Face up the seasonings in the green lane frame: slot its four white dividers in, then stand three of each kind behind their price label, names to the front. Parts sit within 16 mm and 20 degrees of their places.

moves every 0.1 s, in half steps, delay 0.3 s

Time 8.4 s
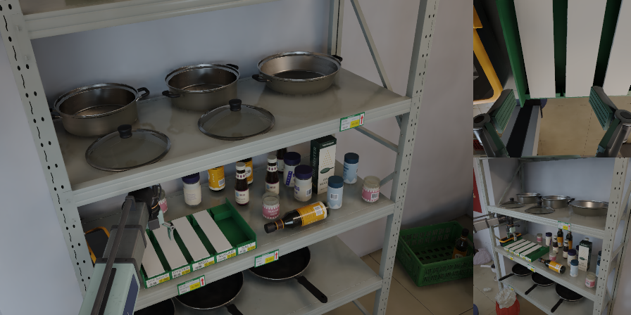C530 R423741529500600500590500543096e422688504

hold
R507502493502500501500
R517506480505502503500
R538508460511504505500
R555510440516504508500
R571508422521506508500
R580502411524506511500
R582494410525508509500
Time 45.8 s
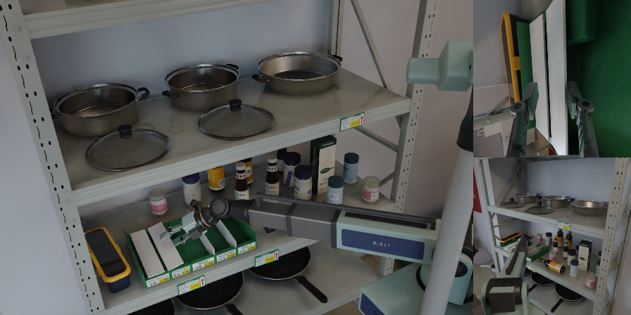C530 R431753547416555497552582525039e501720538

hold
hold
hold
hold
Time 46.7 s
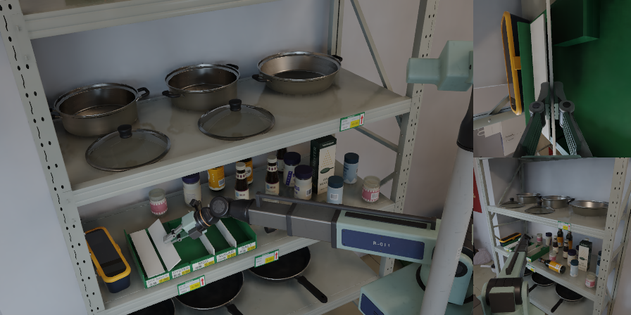C530 R431753547416555498553581525003e501720538

R511474505515500469500
R511478505515502469500
R510482506516502468500
R510486506516502468500
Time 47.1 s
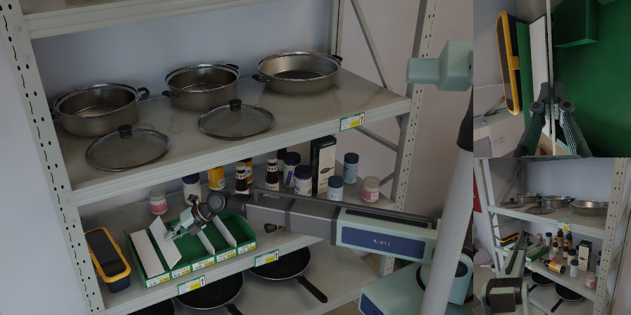C530 R432749547424565501562572530003e498712537

R508486505516500468500
R510486506516500468500
R510486506515500469500
R511488505515500469500
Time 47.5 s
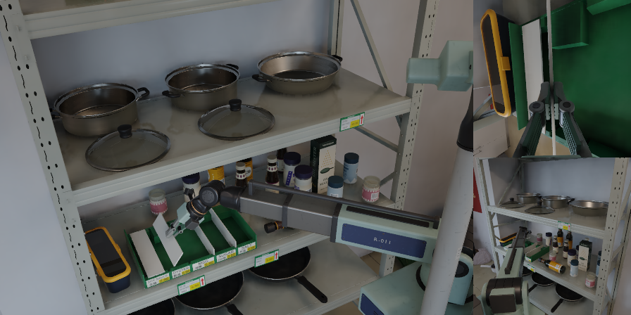C530 R434747548436576507573558535003e493704535

R509488504516500468500
R508492503518502469500
R507494504518502469500
R507496504519502470500
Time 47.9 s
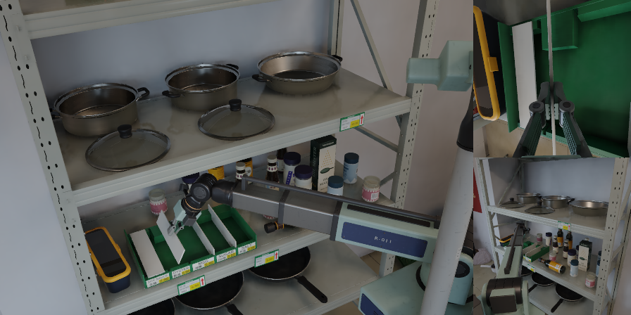C530 R435745549451586515582540540003e488698532

R508498503521502471500
R508498503521502471500
R508498503521502471500
R508498503520500472500
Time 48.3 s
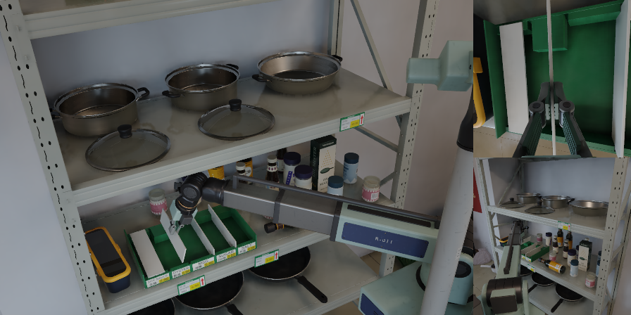C530 R436744549463590523587525542003e481695529

R508500503519500474500
R506500502516500479500
R505500503510502485500
hold
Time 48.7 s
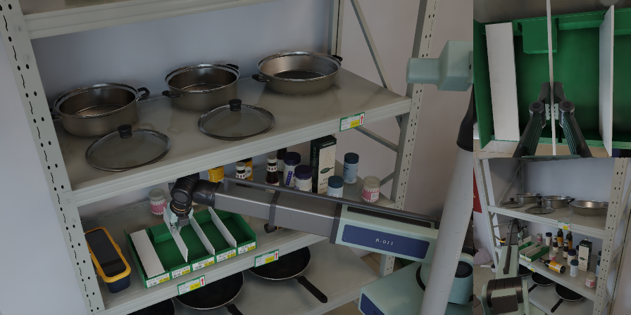C530 R438744550477592533590507543003e475694524

hold
hold
hold
hold
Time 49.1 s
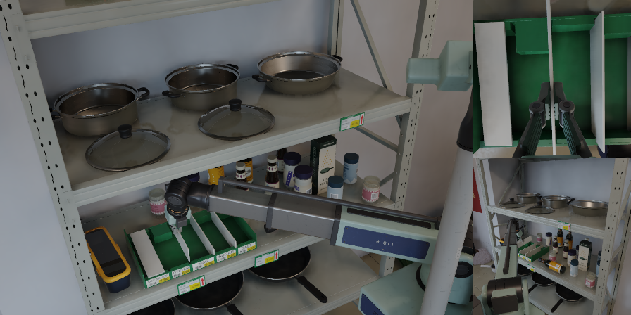C530 R438744550483591537590500543003e472694523

R498504499
R498508499500498500500
R498514499
R500516500
R501514498
R502514497
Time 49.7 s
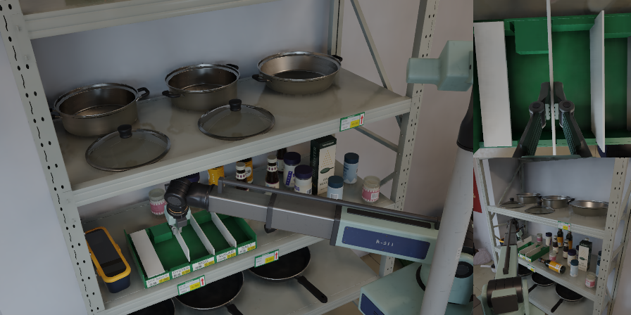C530 R438745550483591537590499543003e472695523

R504512493
R504512493
R503514495
R502514497
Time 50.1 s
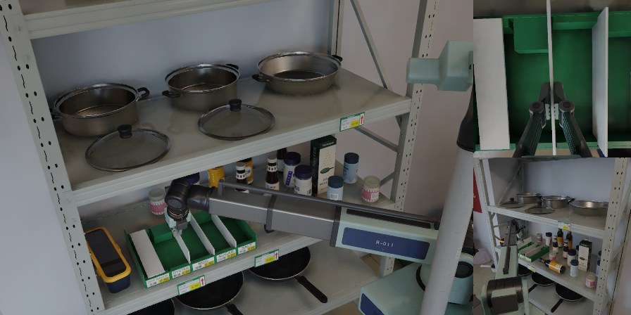C530 R438747550483591537590500543003e472697522

R501516498497500501500
R500516500496500500500
R500516500494500498500
R499516502493500496500
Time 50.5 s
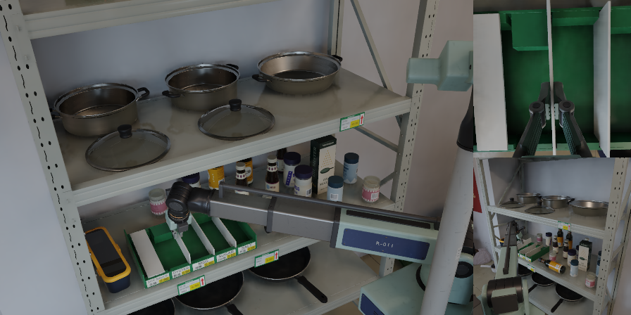C530 R438750549483591537590500543003e472699522

R499516502493500496500
R499516502493500496500
R499516502
R499514502494500498500
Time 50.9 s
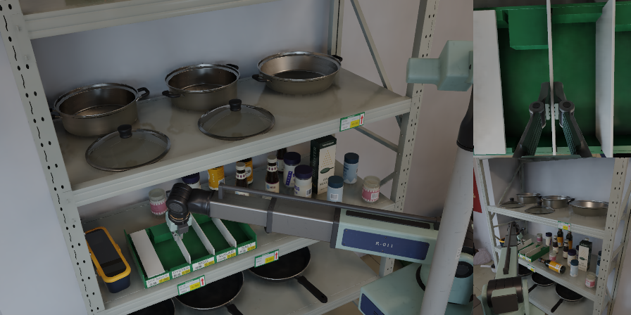C530 R438752550484593534590500543003e471700524

R499514502
R499514502
R499516502
R499516502
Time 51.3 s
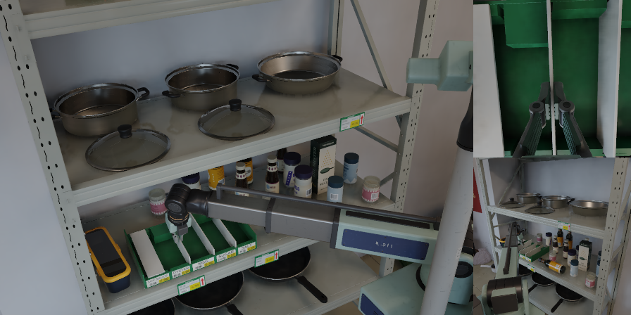C530 R438754550485594531590500543003e471702525

hold
R500500500
hold
hold
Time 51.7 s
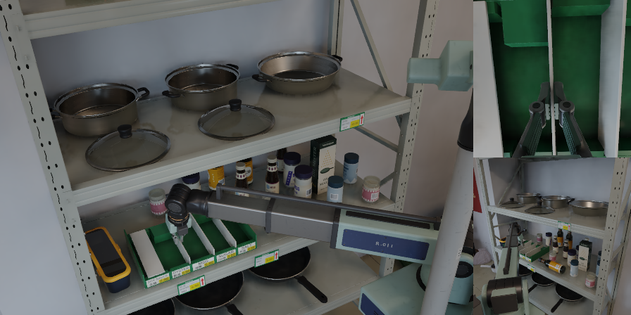C530 R438755550485594530590500543003e470703526

hold
hold
hold
R499502502500500500518
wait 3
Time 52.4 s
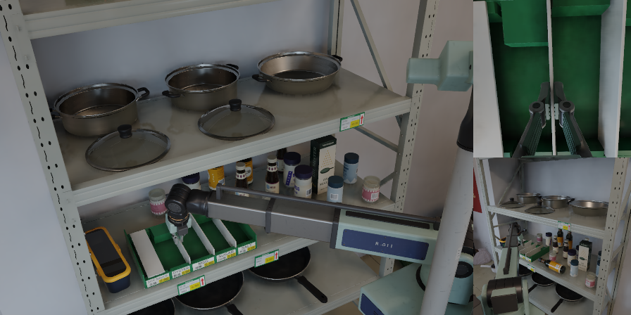C530 R438755550485594530590500543003e471702526

R500494500502500501503
R500476500
R498456499501500503503
R495442497496500509500
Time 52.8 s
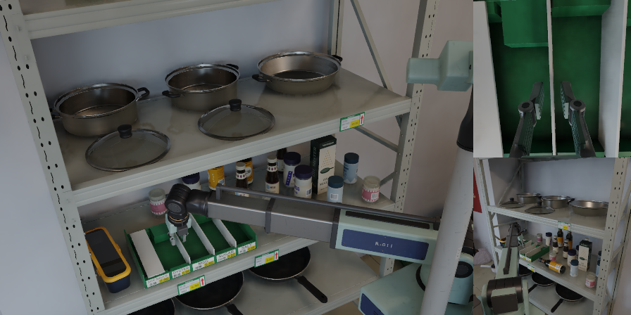C530 R438755550485594530590500543027e470702526

R490440494491500518500
R484458492487500527500
R479476492483500534503
R478492490482500539500
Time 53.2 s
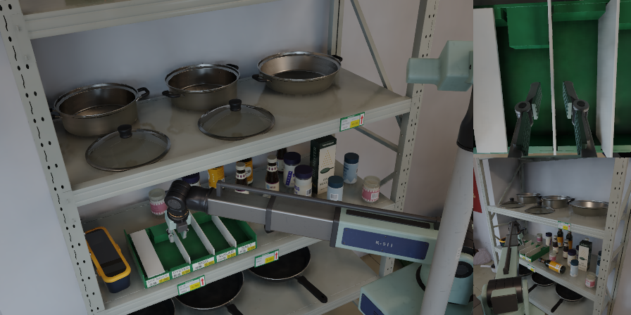C530 R438749550483594530590503543031e472696526

R479500489481500540500
R477502488480500542500
R479502489480500542503
R478502490480500542500
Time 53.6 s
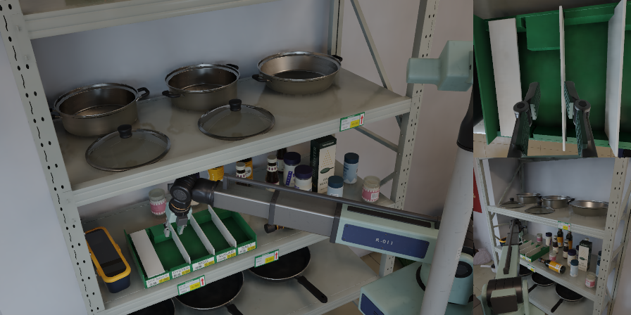C530 R435745549467592522588521542034e478695529

R478502490480500542500
R478502490480500542500
R478502490480500542500
R478500490480500542500
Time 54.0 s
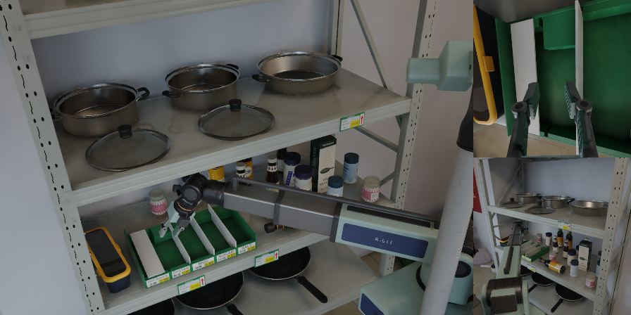C530 R431746547448584513581544539037e485700531

R479502489481500540504
R475512487482500539500
R471522486485500535500
R470534488488500526500
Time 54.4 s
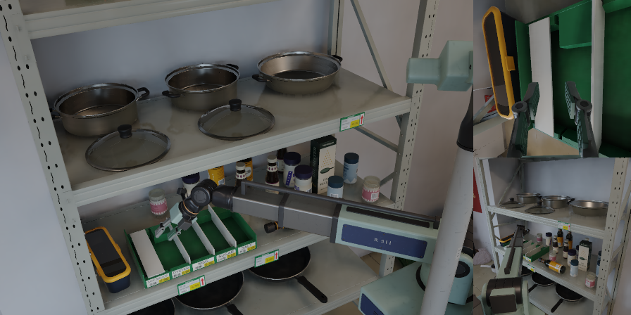C530 R427746545429570504568566532037e491706534

R473540490
R481532493497500508500
hold
hold
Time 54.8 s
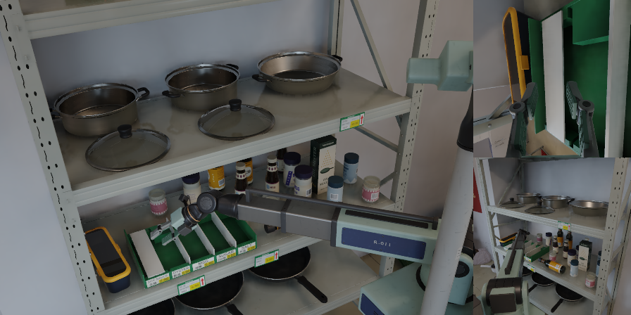C530 R424749543420560500557577527041e492715534

hold
hold
R490510494
R479518489
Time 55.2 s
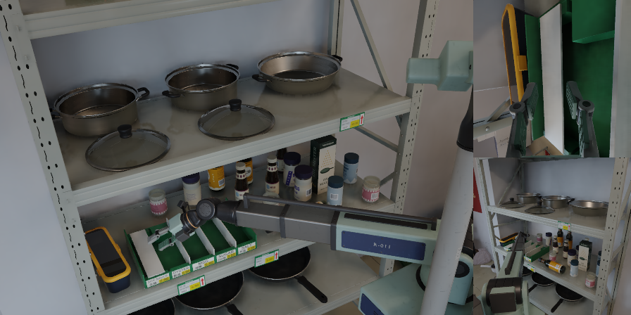C530 R422752542418558500556579527041e491718534

R469528485
R465528485
R468514484
R471496486
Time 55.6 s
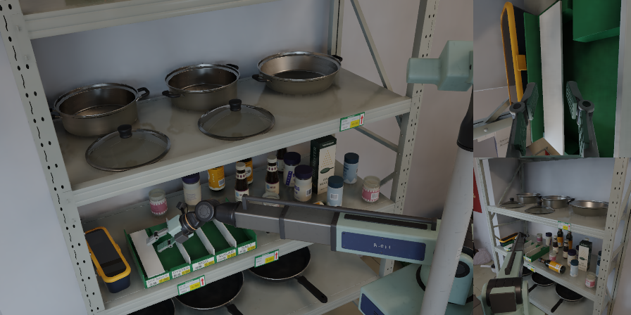C530 R419755541418558500556579527041e489720533

R476480489
R482474491
R487478494
hold
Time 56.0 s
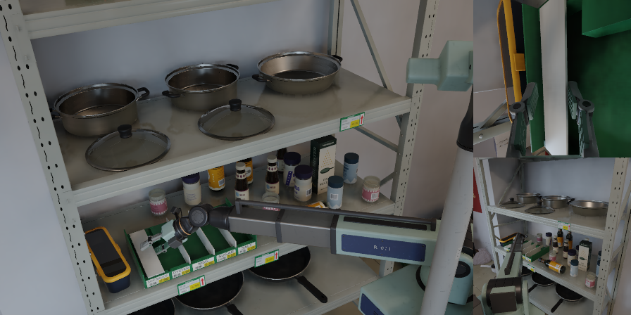C530 R415755539418558500556579527041e485721531

hold
R498498499498500499460
hold
hold
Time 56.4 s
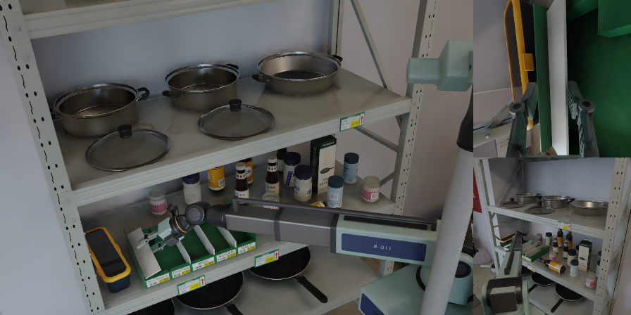C530 R413753538418558500556579527041e483718530

hold
hold
hold
hold
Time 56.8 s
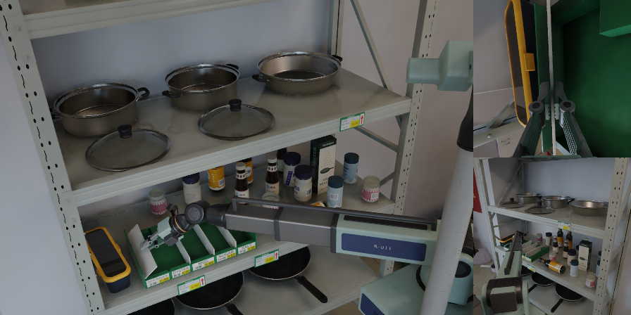C530 R413752538418558499556579526003e483718531

hold
R503494502504500493500
R508486503507500485500
R509478504511500479500
R511472505513500475500
R512474508514500471500
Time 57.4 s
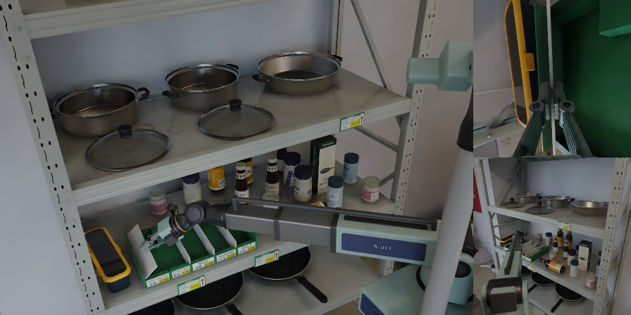C530 R414752538420560500558577527003e483717530

R512478508515500469500
R512482508515500469500
R513486506515500469500
R513486506514500471500
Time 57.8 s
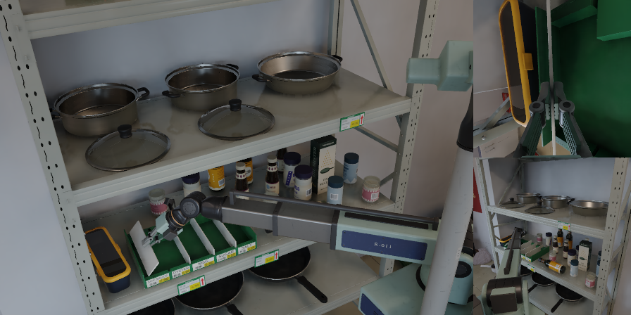C530 R415748539431572505569564533003e479708529

R513488506515502469500
R513488506515500469500
R511488505515500469500
R510488506515500469500
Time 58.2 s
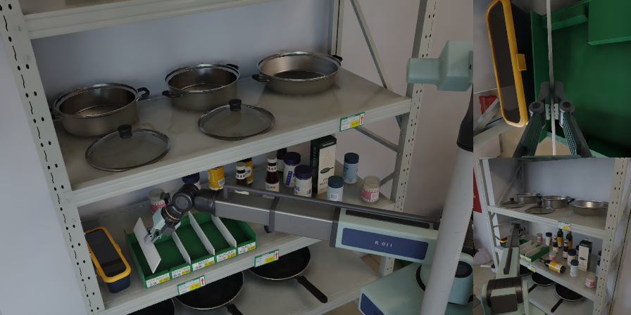C530 R417746540441580510577552537003e475702527

R510492506517502470500
R511494505518502471500
R511496505520502472500
R511498505520502472500
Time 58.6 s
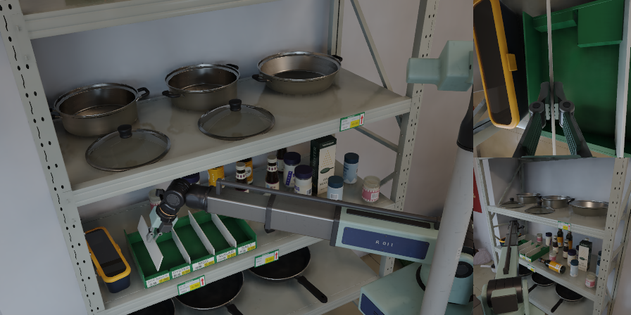C530 R419745541455587517584536540003e469696525

R511498505520502472500
R509500504520502472500
R509498504519502474500
R508498503517500477500
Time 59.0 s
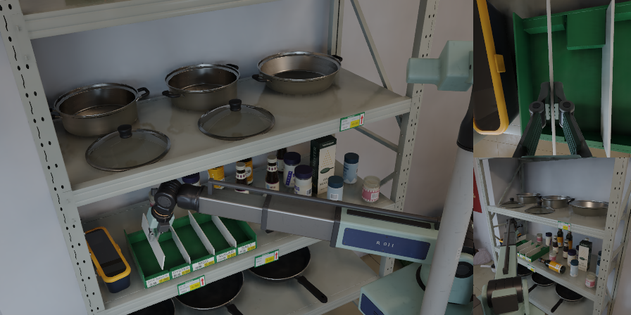C530 R421744542469591527589517543003e463694521

R507498504515500481500
R505500503509500487500
hold
hold
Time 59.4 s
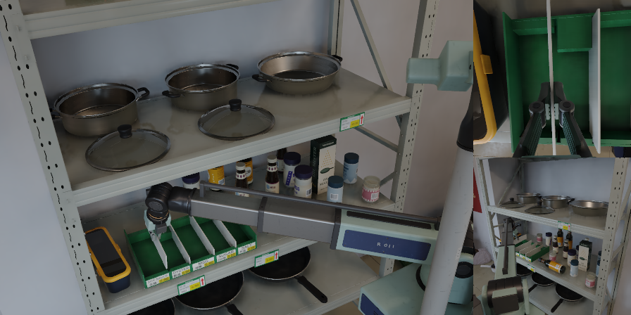C530 R422744542479591535590504543003e458694517

hold
hold
R500502500
R500506500
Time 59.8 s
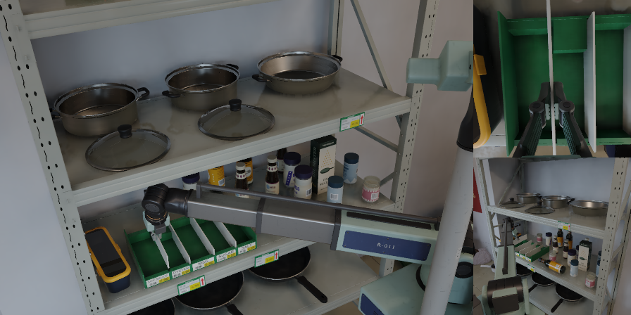C530 R422744543482591537590500543003e457694516

R500510500
R500512500
R501514498
R502514497
R503514495
R503514492
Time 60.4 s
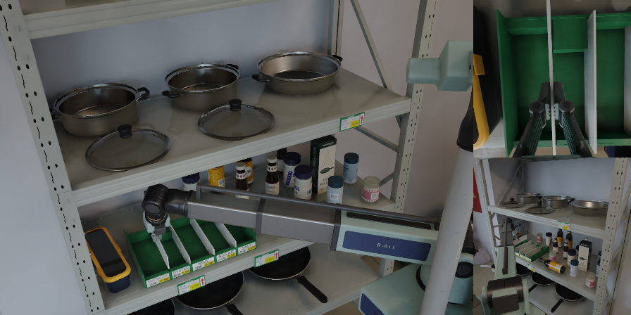C530 R422745543482591537590500543003e457696516

R503514492
R502514494
R501514498498500499500
R501516498497500498500
